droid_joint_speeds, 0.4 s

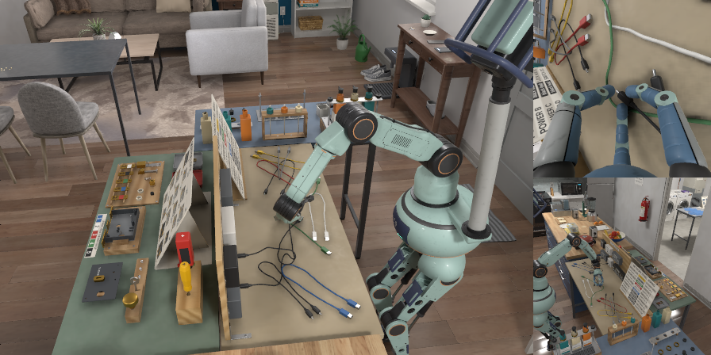R joints -11 49 92 130 -65 147, 487 -77 883, -14 -72 -69, 14 67 -73, 22, tips 0 -21 146, 15 6 145, -18 10 146. Torso joints 293. Base. Camera 706 1237 1965, -9 -82 -57, -99 12 -2

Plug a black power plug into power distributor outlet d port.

[-0.01, -0.01, 0.07, -0.02, 0.04, 0.06, 0.82, 0.000, 0.000, 0.000, 0.003, 0.006, 0.001, 0.002, -0.002, 0.002, 0.000, 0.000, 0.000, 0.000]
